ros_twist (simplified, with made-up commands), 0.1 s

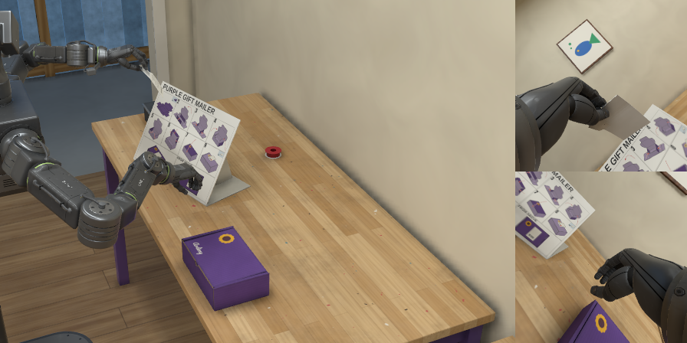R 500 -200 986, 32 12 -94, 88 32 34, 12, tips 13 27 105, 18 52 105, 3 52 105, -10 52 102, -23 54 92. L 506 197 1206, 71 -19 -68, -66 18 -73, 0, tips 13 -36 104, 18 -44 105, 4 -45 105, -10 -42 101, -23 -42 92. Base. Camera -95 -1981 2118, 36 79 -50, 91 -41 0

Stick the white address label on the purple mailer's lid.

right_twist: {linear: {x: 0.000, y: 0.000, z: 0.000}, angular: {x: 0.00, y: 0.00, z: 0.00}}
right_gripper: {position: 0.012}
right_thumb: {thumb_x: 0.000, thumb_y: 0.000, thumb_z: 0.000}
right_index: {index_x: 0.000, index_y: 0.000, index_z: 0.000}
right_middle: {middle_x: 0.000, middle_y: 0.000, middle_z: 0.000}
right_ring: {ring_x: 0.000, ring_y: 0.000, ring_z: 0.000}
right_little: {little_x: 0.000, little_y: 0.000, little_z: 0.000}
left_twist: {linear: {x: 0.000, y: 0.000, z: 0.000}, angular: {x: 0.00, y: 0.00, z: 0.00}}
left_gripper: {position: 0.000}
left_thumb: {thumb_x: 0.000, thumb_y: 0.000, thumb_z: 0.000}
left_index: {index_x: 0.000, index_y: 0.000, index_z: 0.000}
left_middle: {middle_x: 0.000, middle_y: 0.000, middle_z: 0.000}
left_ring: {ring_x: 0.000, ring_y: 0.000, ring_z: 0.000}
left_little: {little_x: 0.000, little_y: 0.000, little_z: 0.000}
cmd_vel: {linear: {x: -0.026, y: -0.308}, angular: {z: -0.01}}
